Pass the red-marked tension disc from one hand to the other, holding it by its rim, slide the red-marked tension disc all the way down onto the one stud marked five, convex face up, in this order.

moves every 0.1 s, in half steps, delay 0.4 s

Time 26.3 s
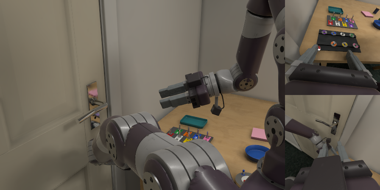C522 R516577435406532510499466594034e576496401 L505635445554553565577500436094e499563357

L489488511499488497460
L486486518497484497460
L483488521497480497467
L483494521497480497500
L481496520497480497500
L483498521497480497500
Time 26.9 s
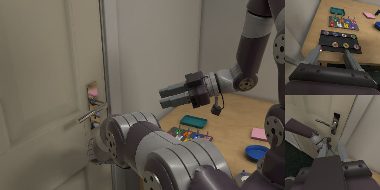C522 R516577435406532510499466594034e576496401 L504633447551553568580498441051e500562357

L483498521497480497500
L488500515499484497500
L492498510500490500500
L496496505500494500500
L497498501
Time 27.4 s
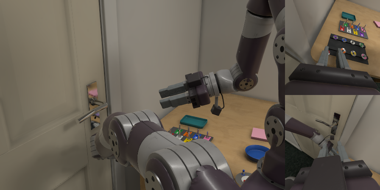C522 R516577435406532510499466594034e576496401 L499633452541554574589494455027e501563357

L498498499500498500500
hold
hold
L500500500501498503500
L498502499502498505500
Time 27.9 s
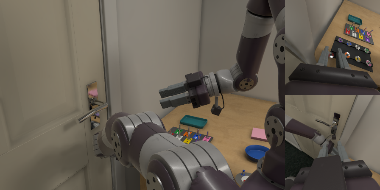C522 R516577434406532510499466594034e576496401 L497633456535554576593492463027e502564358

L498502499
L501504498
L501504498
L501502496
L501500496
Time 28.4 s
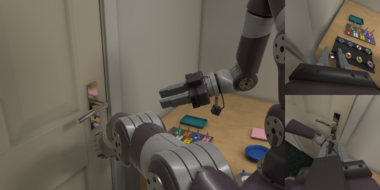C522 R516577435406532510499466594034e576496401 L496634456533554577593495464027e502564358

hold
hold
L501500496
L502500494
hold
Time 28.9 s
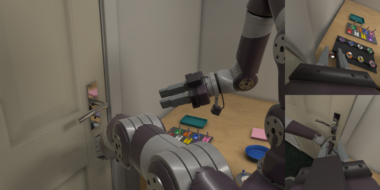C522 R516577434406532510499466594034e576496401 L497634456533554577593495464027e502565358

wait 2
L501500496500500500497
hold
L500500496500500500497
hold
L499500497499500502497
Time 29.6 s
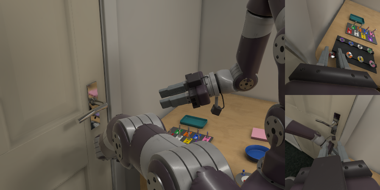C522 R516577435406532510499466594034e576496401 L497634456533554577593495464027e502565358

hold
hold
L501500498500500500496
L501500498500500500509
hold
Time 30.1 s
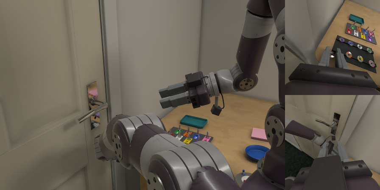C522 R516577434406532510499466594034e575496401 L497634456533554577593495464021e502565358

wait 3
L501498496
L501496496
hold
L503494497
L507494494499502502500
L508494490501504503500
L509496488501506503500
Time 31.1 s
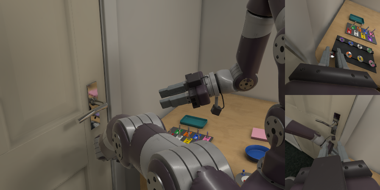C522 R516577435406532510499466594034e576496401 L497634456533554577593494464021e502564358

L508498486501508503500
L509500484501510503500
L507498483503510503500
L506498485503508503500
L507498488501508503500
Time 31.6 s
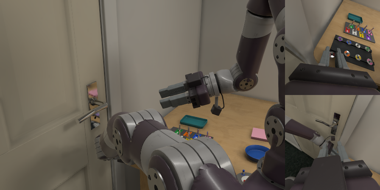C522 R516577434406532510499466594034e576496401 L498634454535554576592496461021e502562358

L506500491499506502500
L503500493499504502500
L502500494
hold
hold
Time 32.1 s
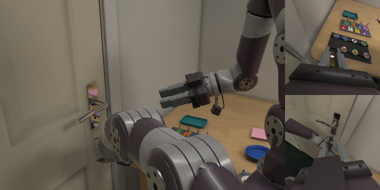C522 R516577434406532510499466594034e576496401 L500634451539554574589499454021e501561357

L501498496502500501510
L501500496502500501505
hold
hold
hold
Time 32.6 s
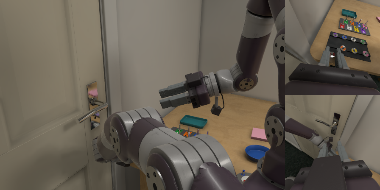C522 R516577435406532510499466594034e576496401 L500634450539554574588500453031e501561357

hold
L501498498
L501500498
L501502498
hold
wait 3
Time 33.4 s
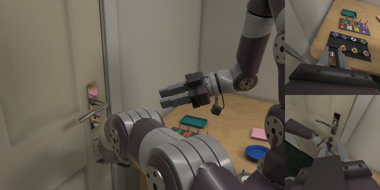C522 R516577434406532510499466594034e576496401 L500635450539554574588500453026e501561357

hold
L501502498500500500497
L501502498500500500496
hold
L501502498500500500497
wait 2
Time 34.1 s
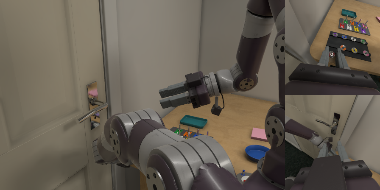C522 R516577434406532510499466594034e576496401 L500635450540554574588500453023e501562357

hold
hold
L501502498499500502504
hold
L501502498
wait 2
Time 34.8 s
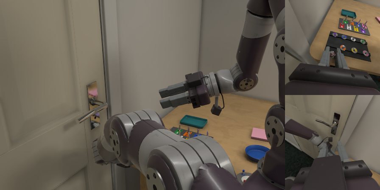C522 R516577434406532510499466594034e575496401 L500635450540554574588500453022e501562357

L501500498500504500500
L501500498500506500500
L501500498
L501500498499502502500
hold
L501500498500500500500
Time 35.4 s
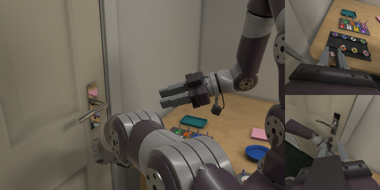C522 R516577434406532510499466594034e576496401 L500635450541554573587500451025e501563357

hold
hold
L501500498498500499500
hold
hold
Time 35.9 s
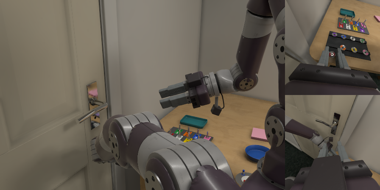C522 R516577434406532510499466594034e576496401 L500635450543554572586500450025e501564357

L503500499
hold
hold
L501500498501500498497
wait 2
L503500499500500500497
hold
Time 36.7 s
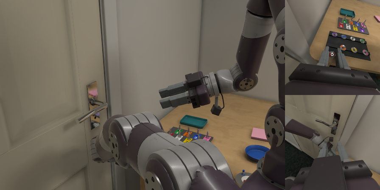C522 R516577434406532510499466594034e576496401 L500635450543554572586499450025e500564357

hold
L503496499500500500496
L503494499500500500509
L503488497
L505484493
L508484490
L510488491
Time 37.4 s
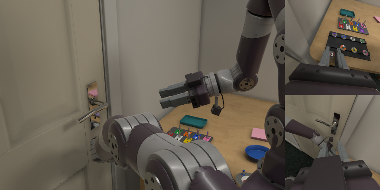C522 R516577434406532510499466594034e576496401 L500635450543554572586498450021e500564357

L507490494
L503494497
hold
hold
L514484491497498501500
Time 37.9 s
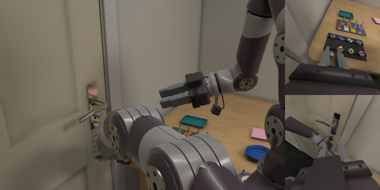C522 R516577434406532510499466594034e576496401 L502632449543554572586499450022e501559357

L526468482496498505500
L536450475494496504500
L537436472494492500500
L521422478496488490500
L501412487498486482500
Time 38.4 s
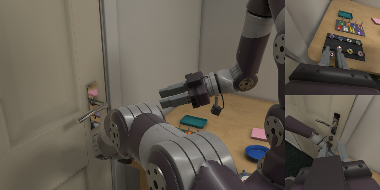C522 R515577435406532510499466594034e576496401 L504630449542555572587499451022e503553356

L488408491501484477500
L487408489501482475500
L491408486503482475500
L492408482503482475500
L491408479504482474500
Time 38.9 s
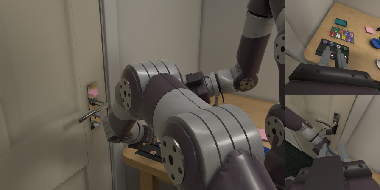C522 R516577434406532510499466594034e575496401 L508611444538554575591491460022e507533351

L492410477504484474500
L493414476503486475500
L495420474503486475500
L497438480504490480500
L498458484503494488500
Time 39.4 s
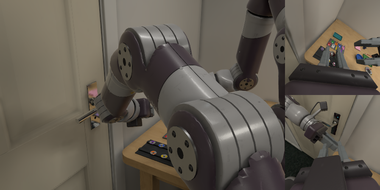C522 R516577434406532510499466594034e576496401 L505589441536545582592472474022e508521343

L497474490501496492500
L500484494
hold
L501494496
hold
